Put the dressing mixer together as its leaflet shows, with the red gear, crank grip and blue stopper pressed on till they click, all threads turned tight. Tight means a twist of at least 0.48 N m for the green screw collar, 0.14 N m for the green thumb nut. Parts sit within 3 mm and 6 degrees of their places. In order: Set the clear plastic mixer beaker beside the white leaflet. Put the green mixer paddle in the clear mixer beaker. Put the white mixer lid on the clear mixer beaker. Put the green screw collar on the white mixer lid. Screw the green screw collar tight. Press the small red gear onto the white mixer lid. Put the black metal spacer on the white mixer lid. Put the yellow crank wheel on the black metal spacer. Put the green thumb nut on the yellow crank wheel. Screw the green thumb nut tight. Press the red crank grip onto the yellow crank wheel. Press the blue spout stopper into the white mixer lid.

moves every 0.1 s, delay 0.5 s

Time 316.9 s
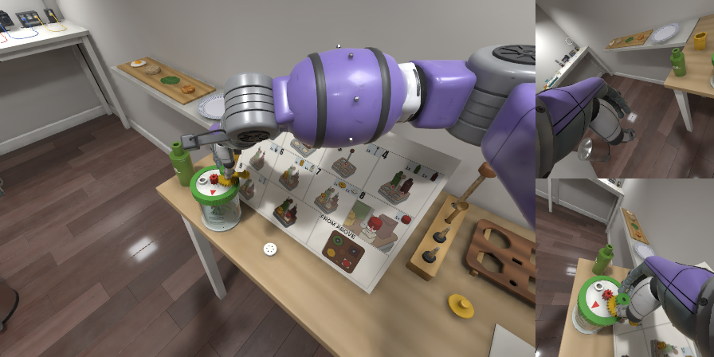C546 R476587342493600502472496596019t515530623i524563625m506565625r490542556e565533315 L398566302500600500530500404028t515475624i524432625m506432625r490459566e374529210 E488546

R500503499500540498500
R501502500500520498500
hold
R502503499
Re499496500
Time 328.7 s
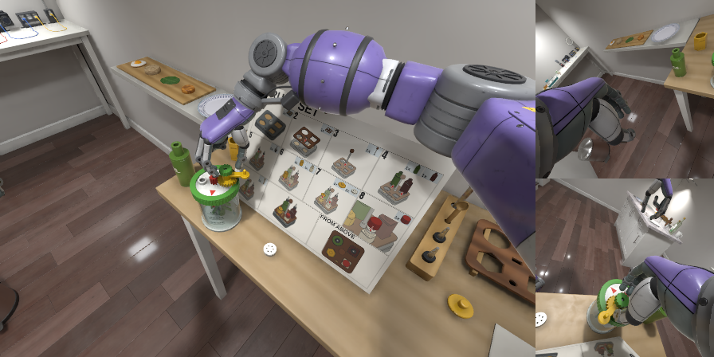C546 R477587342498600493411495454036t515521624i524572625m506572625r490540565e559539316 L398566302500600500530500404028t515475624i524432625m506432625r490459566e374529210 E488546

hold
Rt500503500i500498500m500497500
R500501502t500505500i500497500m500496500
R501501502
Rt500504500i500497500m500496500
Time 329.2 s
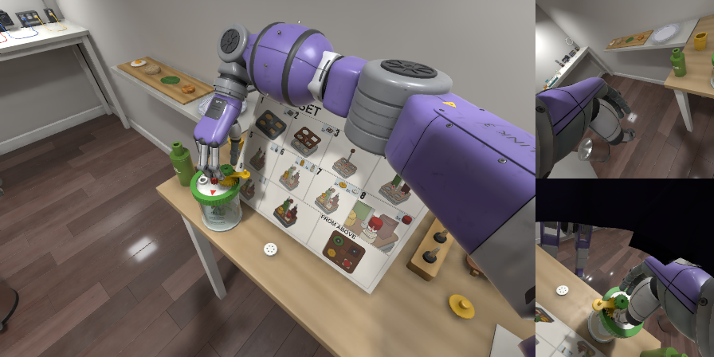C546 R476586342501600493448495415036t515521624i524572625m506572625r490540565e536538316 L398566302500600500530500404028t515475624i524432625m506432625r490459566e374529210 E488546

Rt500503500i500497500m500496500
Rt500503500i500497500m500499500
Rt500503500i500497500m500501500
Rt500503500i500497500
Rt500504500i500497500
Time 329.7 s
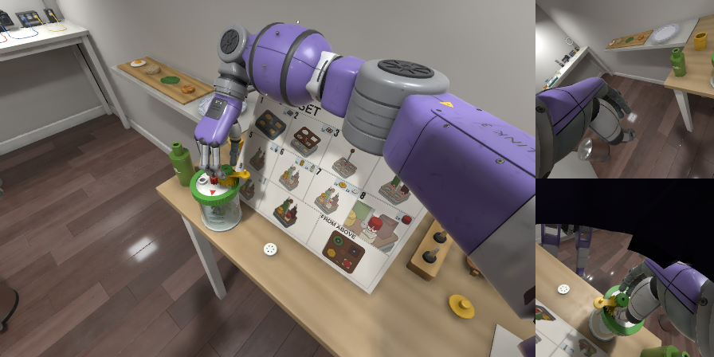C546 R477587342502600493448495415028t515525624i524569625m506568625r490540565e535538316 L398566301500600500530500404028t515475624i524432625m506432625r490459566e374529210 E488546

Rt500507498i499498499m500496499
Rt501515495i499493498m500492497r500500497
R500501500500506500500t502522492i498489497m499489496
R501503500500523500500t502520493r500500497
R501504500500539500500r500500497
R502505500500546500500t502522492i498488496m500489496
R501504500500547500500t502525490i498487496m500488496r500500497
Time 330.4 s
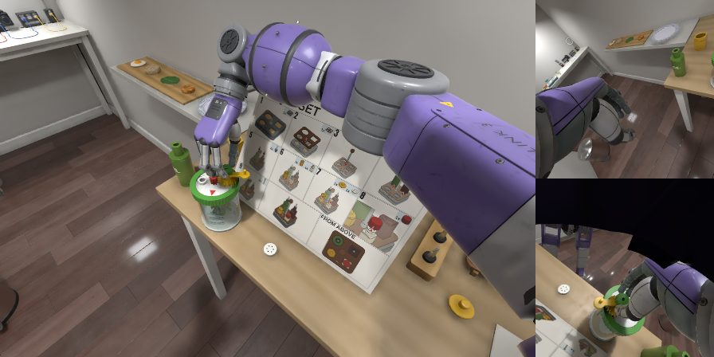C546 R477586342502600493448495415022t515530624i524566625m506568625r490540565e535538316 L398566301500600500530500404028t515475624i524432625m506432625r490459566e374529210 E488546

R501504500500548500500t503528489i498485495m500486495r500501497
R501505500500548500500t503528488
R501505500500547501500r500501498
R501505499500547501500r500501498
R501505499500547500500
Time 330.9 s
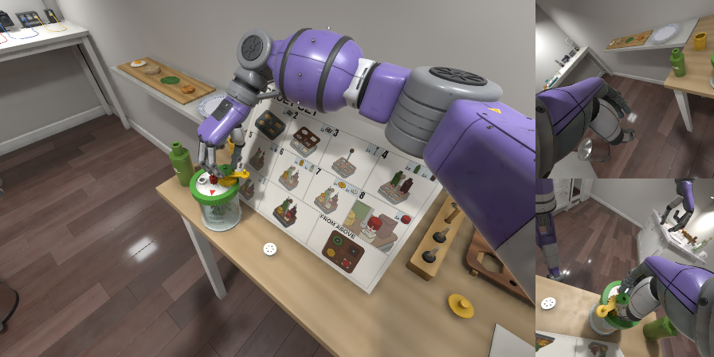C545 R477587342500600494415496448019t516532623i524565625m506566624r490541561e553540317 L398566302500600500530500404028t515475624i524432625m506432625r490459566e374529210 E488546

R500505499500545500500
R500505500500538500500
R500505500500531500500
R500505501500528499500
R500505501500527499500
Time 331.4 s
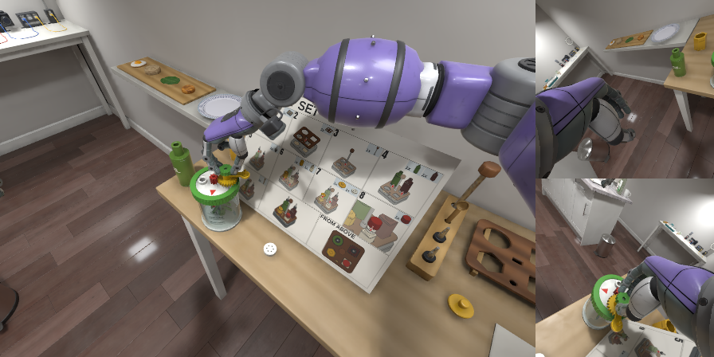C545 R477587342495600496405496531018t515532623i524565625m506566624r490542557e573535313 L398566302500600500530500404028t515475624i524432625m506432625r490459566e374529210 E488546

R501505500500527499500
R501505500500528499500
R500505501499527499500
R501505501499524499500
R501505501500515499500
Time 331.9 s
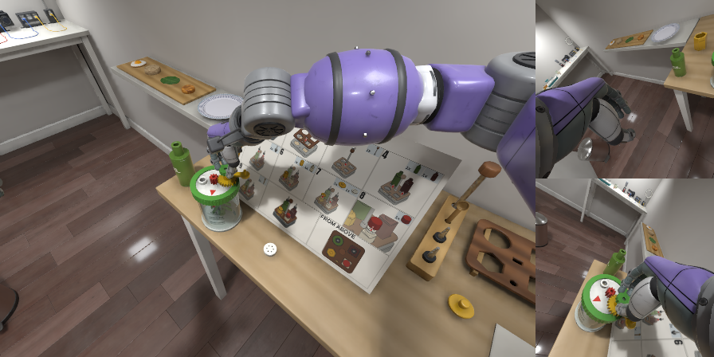C546 R476587341493600501444495583018t515532623i524564625m506566624r490542556e570535314 L398566302500600500530500404028t515475624i524432625m506432625r490459566e374529210 E488546

hold
hold
hold
Rt507528488r499501499
R502505501499507499500
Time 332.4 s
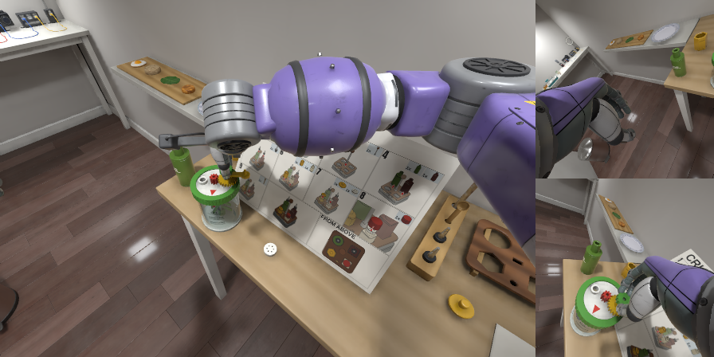C545 R476587341493600504487496599018t514532623i524564625m506566625r490542556e559537316 L398566302500600500530500404028t515475624i524432625m506432625r490459566e374529210 E488546

R502506501499516499500
R501506500499522499500
R500505500499523499500
R500505499499523499500t508527489m499484494
R500505499500523499500
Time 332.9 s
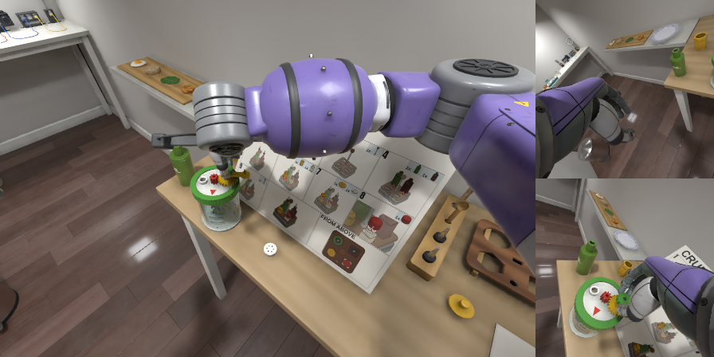C546 R476587341494600505493495600018t513532623i524564625m506566625r490543556e558537317 L398566302500600500530500404028t515475624i524432625m506432625r490459566e374529210 E488546

R500505499500517499500
hold
Rt511527489i496485495
R501505499499501500500
Rt511524490i497487495m500485494
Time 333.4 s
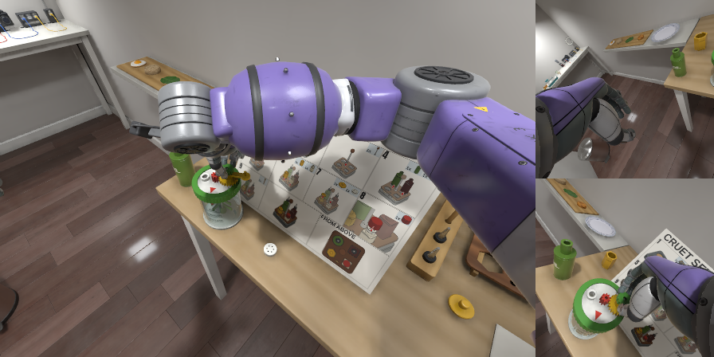C546 R476587342496600506530496595017t512533623i525564625m506567625r489543555e548540317 L398566301500600500530500404028t515475624i524432625m506432625r490459566e374529210 E488546

R500503500t505511497i499494498m500493498e499496500
R500501500t499500500i501500500m501500500e498492500
R500500500t500499500i500501500m500501500e498494500
Rt500499500i500502500m500502500
R500501500t501498500i500502500
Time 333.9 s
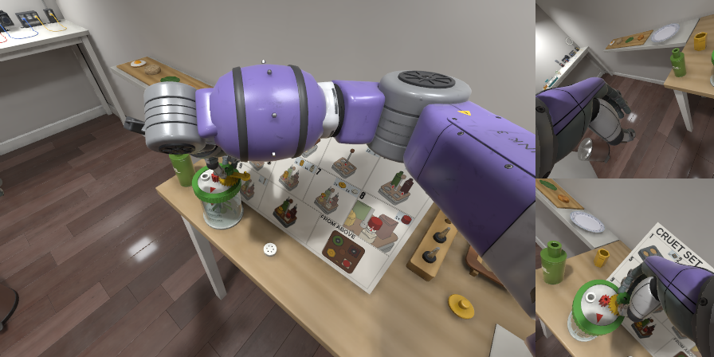C546 R476587342496600507540495592017t511533623i524564625m505567625r489543555e543541317 L398566301500600500530500404028t515475624i524432625m506432625r490459566e374529210 E488546

Rt501497500i500504500m500503500
R500493500t503491501i499507501m500506500r500498504e499491501
R500482500t503492501m501504500r501497506e499479501
R502474500i499503501m501501500r501498508e502471501
R506472500500499500500t502498500m501498500e506468500
R518473499499497498500t501499500r500500504e517464498
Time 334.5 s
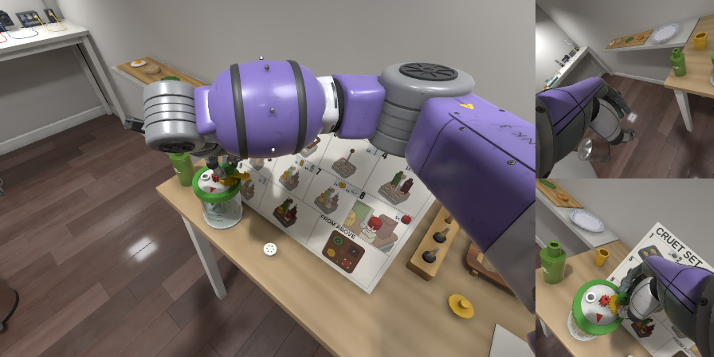C546 R476587342497600506540496592023t511530623i525566625m505570625r489543555e543539317 L398566302500600500530500404028t515475624i524432625m506432625r490459566e374529210 E488546

R531470499498494497500r500500503e531459495
R542468498497492496500e543466492
R549468497496491495500e550477489
R552466498496491495500e552483485
R551468498497491495500e551486481
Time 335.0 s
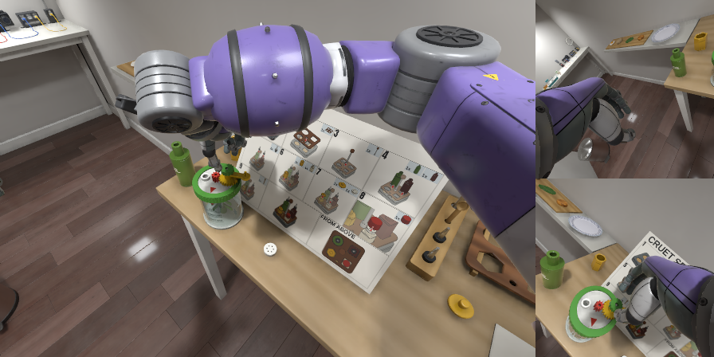C546 R477578342497600506540496592036t514522624i524573626m506574625r490541563e544528317 L398566302500600500530500404028t515475624i524432625m506432625r490459566e374529210 E488546

R552470499497491495500
R554472500497491494500
R555480503497493496500
R559485508498496498500
R561492511499499499500e544510467
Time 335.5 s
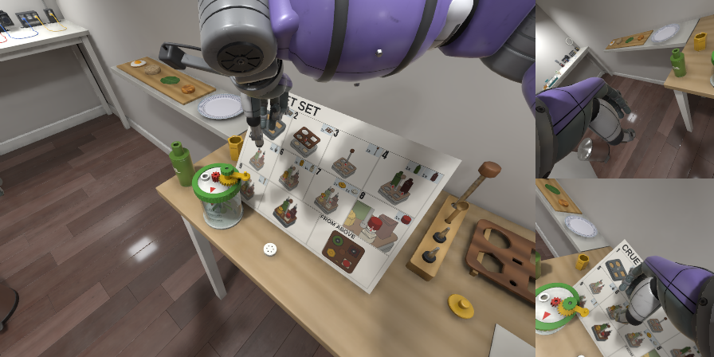C546 R499561341503600502526497596036t515522624i524572626m507573625r490541566e567512312 L398566302500600500530500404028t515475624i524432625m506432625r490459566e374529210 E488546

R561498514e539512467
R560501515e533514468
R560502515e530519469
R559500515
R561503515
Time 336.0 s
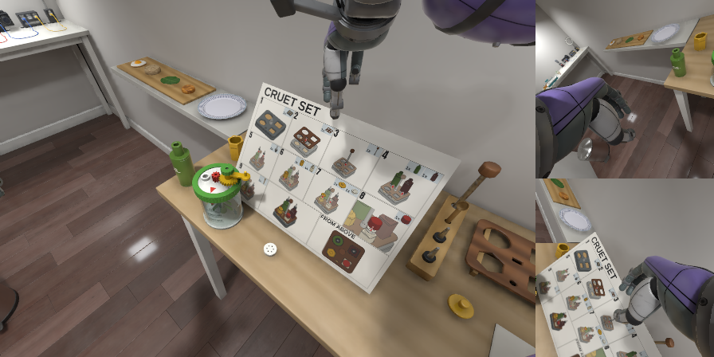C546 R529548342510599498513500599036t515522624i524572626m507573625r490541566e593512299 L398566302500600500530500404028t515475624i524432625m506432625r490459566e374529210 E488546

R559504515
R558509516
R551523516
R541538516
R528551515
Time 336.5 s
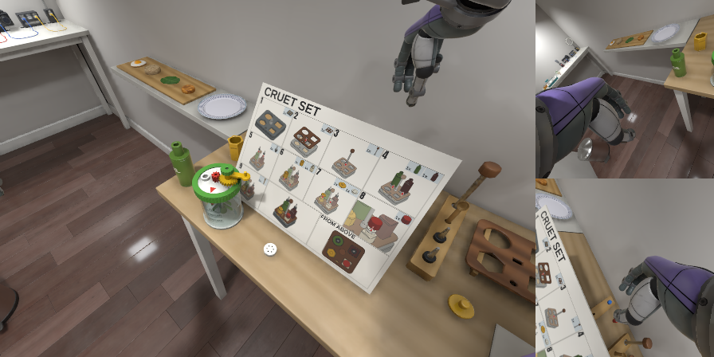C546 R561548350510599498513501599036t515522624i524572626m507573625r490541566e611520282 L398566302500600500530500404028t515475624i524432625m506432625r490459566e374529210 E488546

R517557513
R510555510
R507549507
R504542504
R503537503
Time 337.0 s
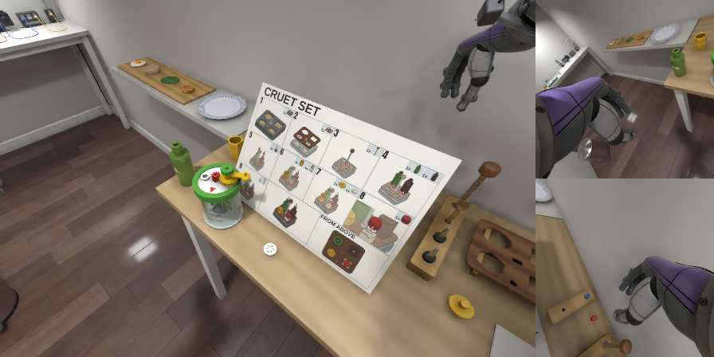C546 R589557358510599498513501599036t515522624i524572626m507572625r490541566e618527271 L398566302500600500530500404028t515475624i524432625m506432625r490459566e374529210 E488546

R503534502
R503533501
R503533499e498501504
R503533499
R503528500
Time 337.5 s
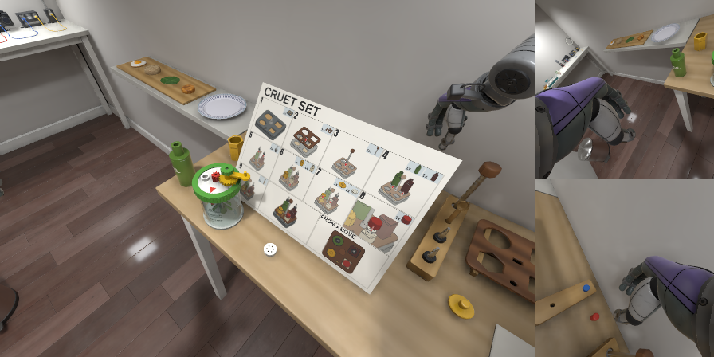C546 R595584363511599498513501599036t515522624i524572626m507572625r490541566e618531271 L398566302500600500530500404028t515475624i524432625m506432625r490459566e374529210 E488546

R503526499
R502516500
hold
hold
hold
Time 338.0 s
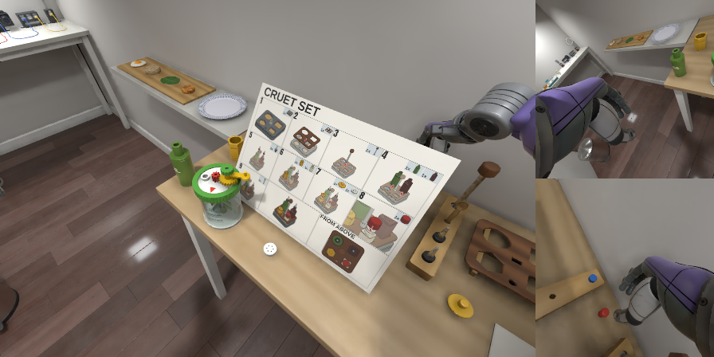C546 R597602364511599498513500599036t515522624i524572626m507572625r490541566e617533273 L398566302500600500530500404028t515475624i524432625m506432625r490459566e374529210 E488546

R501509499i500498500
R502517499501499500500t501505499i499496499m500497499r500500499
R502520499t500501501i500498500m500498500r500499500
R502519500t501504499i500497499m500497499
R502518500t501509498i500495499m500495499r500500498
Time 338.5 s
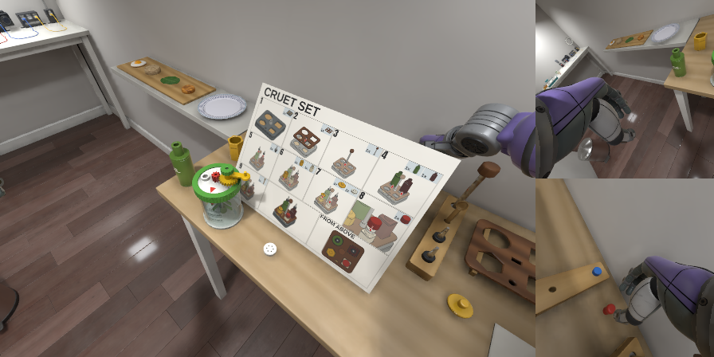C546 R598610364511599498513501599036t515522624i524572626m507572625r490541566e616535275 L398566302500600500530500404028t515475624i524432625m506432625r490459566e374529210 E488546

R502517500t500499500i500501500m500500501r500501500
R502517500m500502501r500500501
R501515500m500503501
R501509499
hold
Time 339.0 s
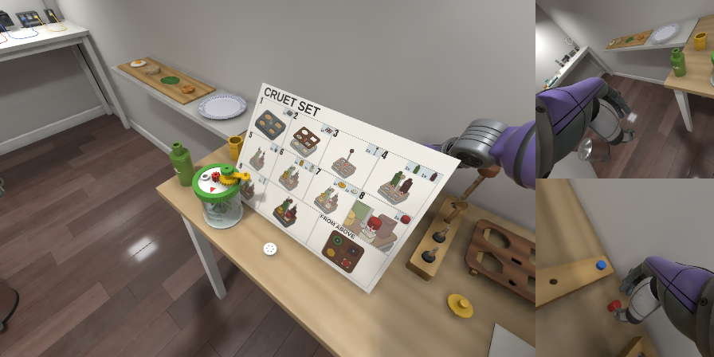C546 R599617363511599499512500599031t515524624i524569625m507570625r490540566e615536276 L398566302500600500530500404028t515475624i524432625m506432625r490459566e374529210 E488546

hold
R500500500
Rt500503500i500497500m500497500
Rt500505500i500495500m500494500
Ri500495500
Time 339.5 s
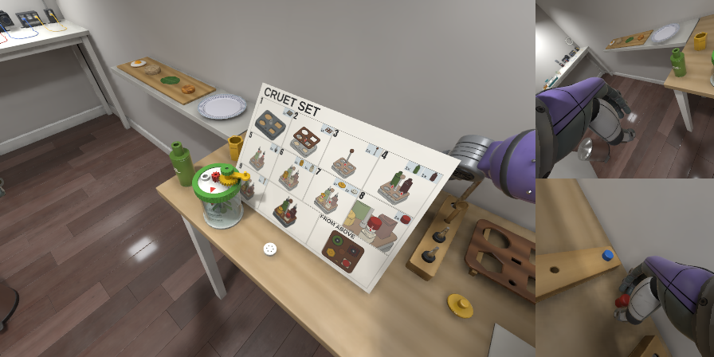C546 R599625363511599499512500599032t515523624i524570625m507570626r490540566e614539278 L398566302500600500530500404028t515475624i524432625m506432625r490459566e374529210 E488546

Rt500504500i500495500m500494500
Rt500504500i500495500m500494500
Rt500504500i500495500m500494500
Rt500504500i500495500m500494500
Rt500504500i500495500m500494500
Rt500499500i500495500m500499499
